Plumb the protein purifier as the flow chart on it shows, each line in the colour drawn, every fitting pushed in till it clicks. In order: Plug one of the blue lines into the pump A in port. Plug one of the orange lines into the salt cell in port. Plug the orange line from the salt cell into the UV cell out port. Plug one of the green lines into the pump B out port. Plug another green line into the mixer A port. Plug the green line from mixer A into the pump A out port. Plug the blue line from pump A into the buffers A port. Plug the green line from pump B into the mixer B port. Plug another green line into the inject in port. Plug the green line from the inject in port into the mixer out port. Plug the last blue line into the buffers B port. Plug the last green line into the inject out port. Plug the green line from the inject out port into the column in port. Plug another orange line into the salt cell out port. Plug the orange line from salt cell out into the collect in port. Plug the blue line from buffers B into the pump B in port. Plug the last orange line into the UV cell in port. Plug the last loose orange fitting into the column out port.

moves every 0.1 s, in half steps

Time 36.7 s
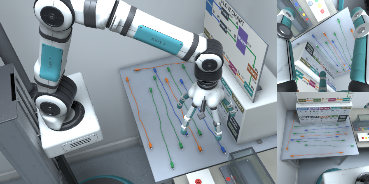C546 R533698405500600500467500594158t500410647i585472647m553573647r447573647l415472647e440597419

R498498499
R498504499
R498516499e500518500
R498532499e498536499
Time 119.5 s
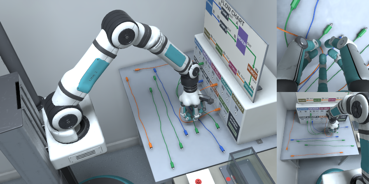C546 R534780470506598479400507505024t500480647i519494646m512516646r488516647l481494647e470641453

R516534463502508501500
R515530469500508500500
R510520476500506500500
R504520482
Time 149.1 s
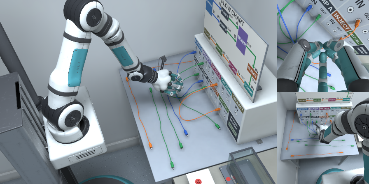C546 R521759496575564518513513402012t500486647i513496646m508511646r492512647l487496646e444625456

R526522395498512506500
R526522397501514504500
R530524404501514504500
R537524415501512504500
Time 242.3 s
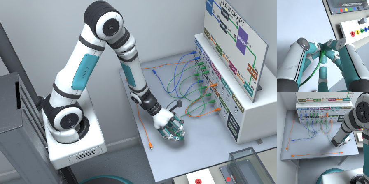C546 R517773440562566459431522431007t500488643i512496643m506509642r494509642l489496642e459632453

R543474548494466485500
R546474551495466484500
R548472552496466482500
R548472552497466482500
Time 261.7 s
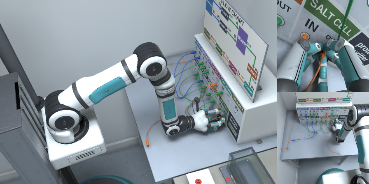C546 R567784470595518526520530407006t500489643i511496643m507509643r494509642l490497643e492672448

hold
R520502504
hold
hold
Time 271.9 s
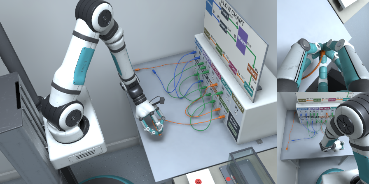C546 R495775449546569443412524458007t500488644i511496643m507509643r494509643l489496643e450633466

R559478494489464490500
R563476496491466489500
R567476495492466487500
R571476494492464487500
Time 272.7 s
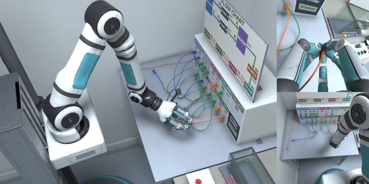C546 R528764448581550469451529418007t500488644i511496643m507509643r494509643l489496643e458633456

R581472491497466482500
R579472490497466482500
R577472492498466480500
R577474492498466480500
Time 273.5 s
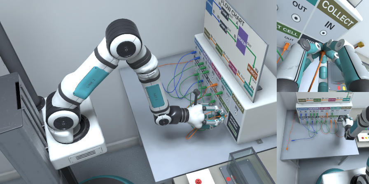C546 R560754448596526513505531405007t500488644i511496643m507509643r494509643l489496643e474639436

R537500502500470487500
R525502500501478492500
R513502500499486496500
R504500499
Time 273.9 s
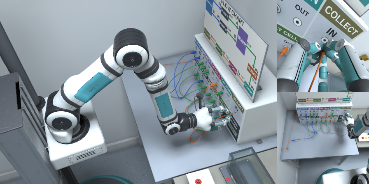C546 R565755449594521527520530407007t500488644i511496643m507509643r494509643l489496643e479644429

R501498498
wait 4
R498496499
hold
hold
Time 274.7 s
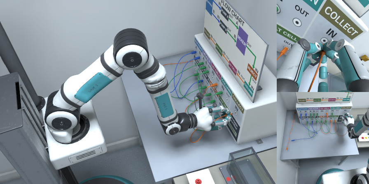C546 R565755449594521527520530407007t500488644i511496643m507509643r494509643l489496643e479643429

R498498499
hold
R500498500
R508500503
R514500503501498498500
R514500503
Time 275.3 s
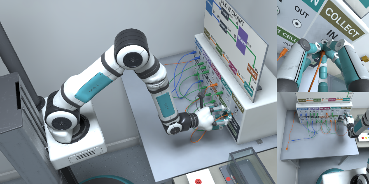C546 R567755450594521528521530407007t500488644i511496643m507509643r494509643l489496643e480644429

R512498502500500500500
R508498501
R508498501
hold
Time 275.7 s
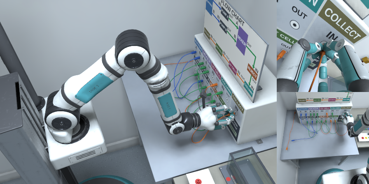C546 R569755450594521528521530407007t500488644i511496643m507509643r494509643l489496643e480645430

hold
hold
R504498501501500498500t500524481i468510471m480472470r519473471l532512470
R504498501501500496500t500526479i466511468m479471467r520471468l534512467
R506498502501500496500
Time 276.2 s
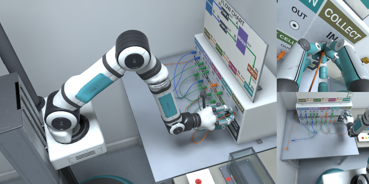C546 R569755450594520528521530407006t500489643i511497643m506509643r494509643l489496643e481646430

R508500503501500496500m479471467l534512467
R510500501
R514500503
R516500503
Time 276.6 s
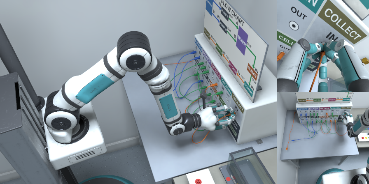C546 R570755450594518528521530407006t500489643i511497643m506509643r494509643l489496643e482647430

R518500504
R518500504
R520500504
R522502505
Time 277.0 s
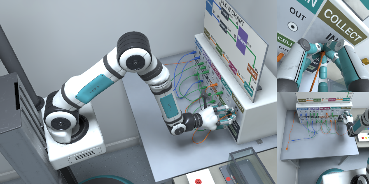C546 R571755450594518528521530407006t500489643i511497643m506509643r494509643l490496643e482647430

hold
hold
R511500504
R502498501t500520486i473509477m483476477r516477478l527510477
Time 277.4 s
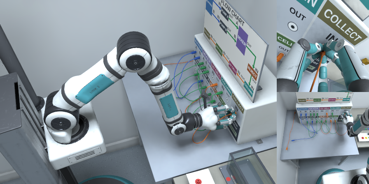C546 R571755450594518528521530407006t500489643i511497643m506509643r494509643l490496643e482647430

R500498500t500507496i490503494m493491494r506491494l511504494
R500498500t500499500i499500500m500499500r500499500l501500500
R500498500i501500500m500500499r500500499l500500499
R500498500t500500499m500500499r500500499l500500499
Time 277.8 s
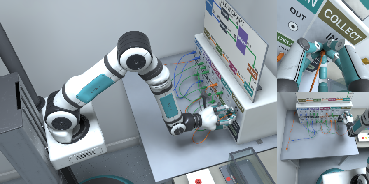C546 R571755450594518528521530407011t500487644i513496644m508511644r493511643l488495644e482647430

Rt500500499i500500499m500500499r500500499l500500499
R496498499t500498499i502499499m501502499r499501499l498499499
R491498497t500497500r499502500
R487498496r499501500l498499500
R483498494t500499500l499500500
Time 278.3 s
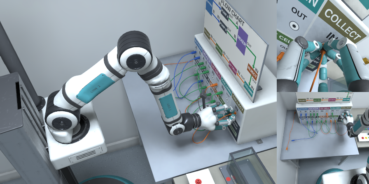C546 R569755450594518528522530407015t500484644i515495643m509512643r492513643l486495643e481646430

R479496493t500497502i503499502m502503502r498502502l497499502
R483494494499500504500t500496502i505498503m503504503r497504503l495499503
R489492496497500509500t500495502i505498503m504504503r496504503l495499503
R488488498496502518500i504499502m503503502r497503502l496499502
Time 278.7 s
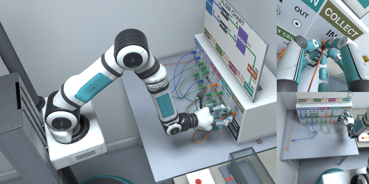C546 R566755449594520528521530407021t500481645i518494645m511515645r490515645l483494645e479643429

R482486496493502527500t500498501m502502501r498502501
R478482495491502533500t500499501m501502501l498500501
R472482495489502534500t500499501
R458482501487500534500i501499500r499501500
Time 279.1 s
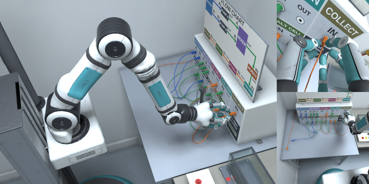C546 R561752448587544524512528405028t500478647i520494646m513518646r487517646l479493647e466631429

R442484508484496530500
R422486518479490525500
R409488527477484520500
R408492537477478518500
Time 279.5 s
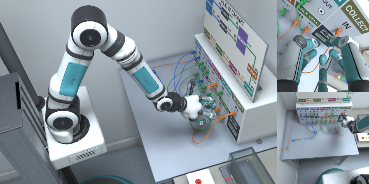C546 R545750452575563521515515402029t500478647i521493646m513518647r487518646l479493647e450621430

R415496546478476516500
R432502559479472514500
R450508574481470513500
R465512581484468511500
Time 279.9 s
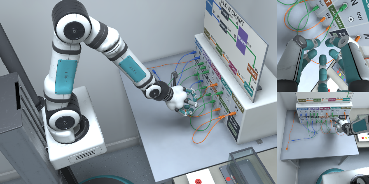C546 R530750463565573523531503405029t500478647i521493646m513518647r487518646l479493647e440617433

R469512587484468509500
R470514589484468509500
R472514590484466509500
R472514590485466508500
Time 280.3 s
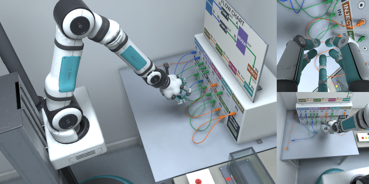C546 R523754485551581528556493417029t500478647i521493646m513518647r487518646l479493647e441619440

R469514593487466508500
R468514595487466508500
R468512597487466508500t500502500i499501500m499499500r501499500l502500500
R465514600487466508500t500502499i498501499m498498499r501498499l503501499
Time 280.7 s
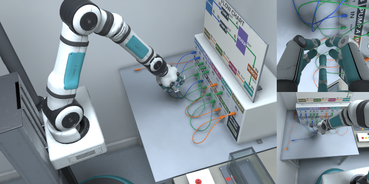C546 R517758506538587530575489435028t500478647i521493646m513518647r487518646l479493647e444622448

R464514602489464509500t500508496i490503495m494491495r506492495l510503495
R466514602489464509500t500501500i498500500m499499500r501499500l501500500
R468516603491464509500t500504499i495502498m497496498r503496498l505502498
R467516601491464508500t500507497i492503496m494492495r506492496l510503495
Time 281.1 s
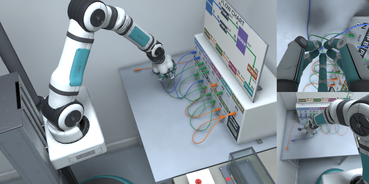C546 R510762526526592530589489456019t500482645i516494644m510514645r490514644l484495645e447628460

R467518599493464508500t500499501i502500501m501501501r499502501l498499501
R465526592492466510500t500495502i505498503m504505503r497504503l494498503
R467534582492468510500
R468542570492468512500
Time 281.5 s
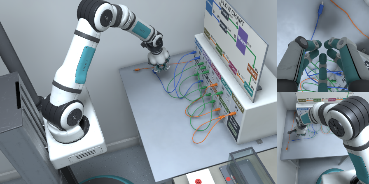C546 R502767547512595528598493482020t500482646i517495645m510514645r490514645l484495645e450638473

R470548558493470515500
R475550544493474515500
R484544530494478513500
R491530514497484509500
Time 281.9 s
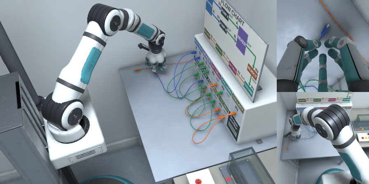C546 R496778559496597522600503503024t500480646i519494646m512516646r489516646l482494646e454651483

R497518503500490506500
hold
R499500497
R499498497500500500500
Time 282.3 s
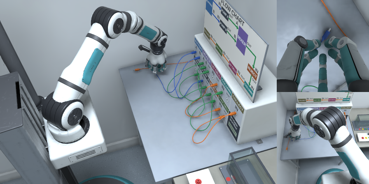C546 R495782561491597521599507510024t500480646i519494646m512516646r489516646l482494646e456654484

R499498497
hold
hold
hold
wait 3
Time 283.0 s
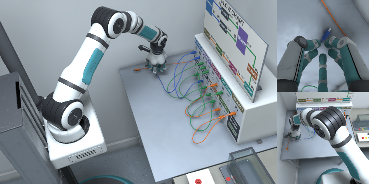C546 R495782561491597521599507510024t500480646i519494646m512516646r489516646l482494646e456654484

R492510510500498500500
R486524523498496499500
R487532521
R491528514
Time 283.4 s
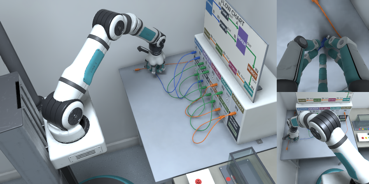C546 R493788565491598519599507511024t500480646i519494646m512516646r489516646l482494646e455659488

R496520505
R498514499
R499510496
R499506497
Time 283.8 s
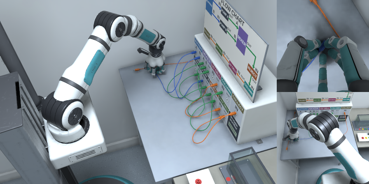C546 R493791566491598520599507511024t500480646i518493646m512516646r489516646l482494646e456662489

R496508501
R494506504500500500500i501501501
R494506506i503501502
R494506504502500501500t500501500m499499500r501499500l501501500
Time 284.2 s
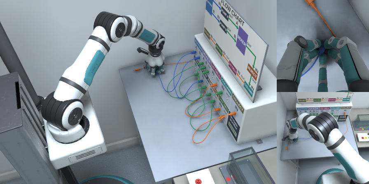C546 R492791567491597521599507511024t500480646i518494646m512516646r489516646l481494646e456663490

R496506499511500506500i503500501l500501500
R498500493522500509500t500503498i497501498m497496498r503496498l504502498
R501500492529500514500t500505498i493501497m496494497r504495497l507502497
R501498492529500514500t500505498i493502497m496494497r503495497
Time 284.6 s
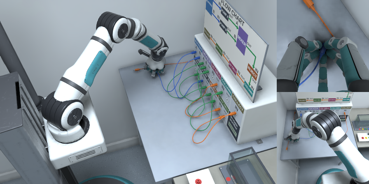C546 R492792567483592536598513513015t500484645i517495645m509512644r492513645l486495645e459662487

R503494492524500510500t500505498i492502497m496495497r504494497l507502497
R502490494517500506500t500501500i495501498m499498499r502497499l503501499
R499490496509500503500t500503498i494502497m497496497r503496497l505502497
R499490497t500503499i496501498r502496498
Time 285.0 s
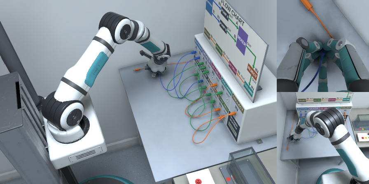C546 R492790567480586546598515514010t500486644i513496644m508510643r493510643l488496644e461661484

R499486497504500501500i496502498r503496498l506502497
R499480496508500503500
R502470494513500506500
R501464496515500507500t500503498
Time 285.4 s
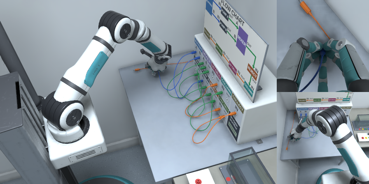C546 R493785567477582552597517516009t500486644i513496644m508510643r493509644l488496644e462658482

R499476497
R499492497504500501500
hold
hold
hold
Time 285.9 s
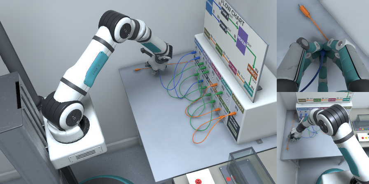C546 R492784567476581554597518516009t500486644i513496644m508510643r493509644l489496644e462657481

hold
hold
hold
R499494496498504499500t500505497i493502496m495494496r505494495l508503495
R500490494495508496500t500512493i484505489m489487489r510487488l517506488
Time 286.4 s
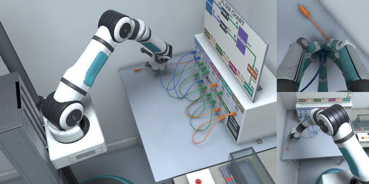C546 R493783566477581554597518514008t500487644i513496644m507510643r494509643l489496644e462657481

R501482492494516494500t500516490i477507484m486481484r514481483l523507483
R502476488492522491500t500517489i476508483m487480483l522506483
R506466487493528489500t500511493i484506489m491486490r509488491l516504490
R510462489494532487500t500510494i485506490m492488491r508490492l514504491
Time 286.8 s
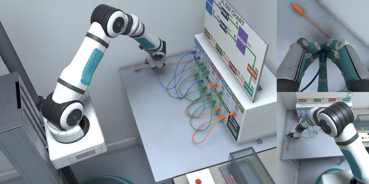C546 R494778564493585552599511495007t500487644i513496644m506509643r494508643l490497643e457649479

R515460488496534486500
R515462486498534487500m492487490r509489491
R517470480500534487500l515503490
R519478475499534489500
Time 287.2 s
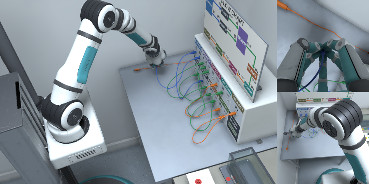C546 R499771561514586550595502469007t500487644i513496644m506510643r494508643l490497643e451641476

R520488466499534489500t500511493
R521496461499534489500t500512493i483506489m491486489r510488490l516504489
R524500460501534490500
R524502460502534488500
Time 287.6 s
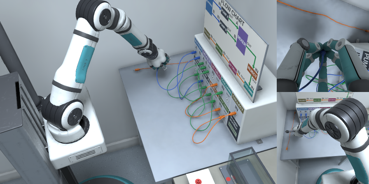C546 R505770554533584544584495446007t500487644i513496644m506509643r494508643l490497643e448638474

R525506464503534486500t500511493i485506489m492487490r509490491l515503490
R527510475507532485500t500512492i483507488m491485489r510489490l516504489
R532514487509532486500t500511493i485506489m492487490r509490491l515503490
R535518495511530485500
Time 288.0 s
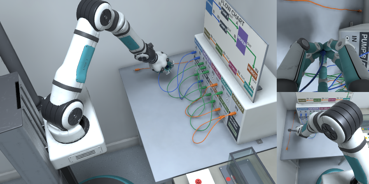C546 R512772549552577538567491427007t500487644i513496644m507510643r494508643l490497643e447640476

R536520499514530484500
R535520503515528482500t500513492i482507487m491484488r510487489l518504488
R536520506516528482500t500512492i483507488m492485489r509489490l516503489
R535520503518526483500t500514491i480508486m490483487r511486488l519504487
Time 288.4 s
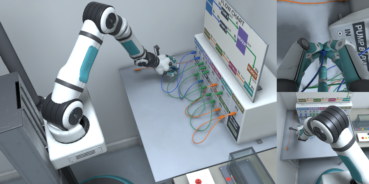C546 R521777550568565533549493413007t500487644i513496644m507509643r494508642l490497643e450648483

R535520503521524482500t500516490i477508483m486481484r513482484l522507483
R535518503521522480500t500517489i475508482m486480483r513481483l523508482
R533518503521522480500t500515490i478507484m487482485r512483485l521507484
R530516504523520480500t500514491i480507486m489484486r511485487l519506486
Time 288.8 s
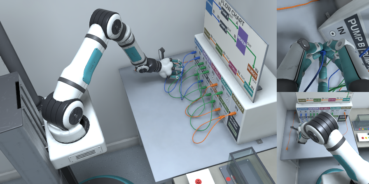C546 R529781551582549529533502406006t500488644i512496644m506509643r494508642l490497643e452659490

R528512505525518481500t500512493i482506488m490486489r510487490l517505489
R524508504528516480500t500511494i483506489m491487490r509488491l516504490
R520506503528514480500
R520504503528512480500t500513491i480507486m489484487r511485487l519506486
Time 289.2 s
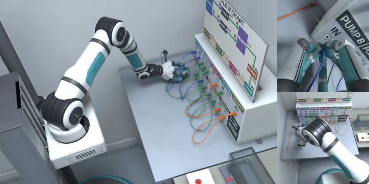C546 R535783553591531527523517404007t500487644i513496644m506509643r494508643l490497644e454671495

R518502504525510481500t500512492i482506488m490486489r510487489l517505488
R514502503522508484500t500511493i483506489m491487490r509488490l516505489
R510500501516504489500
R507500498511502493500
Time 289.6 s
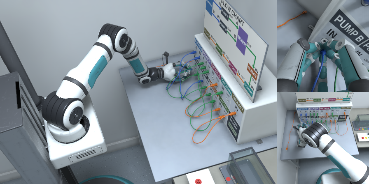C546 R538783554595517526521529407007t500487644i513496644m506510643r494508643l490497643e455681498

R503498497506502496500
R499498497
hold
hold
hold
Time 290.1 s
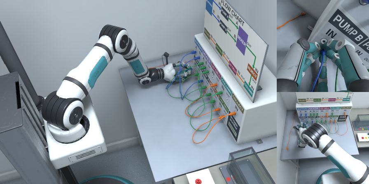C546 R539784554595516526520530407007t500487644i513496644m506510643r494508643l490497643e456682498

R506496500
R515494501
R516496501
R512498502
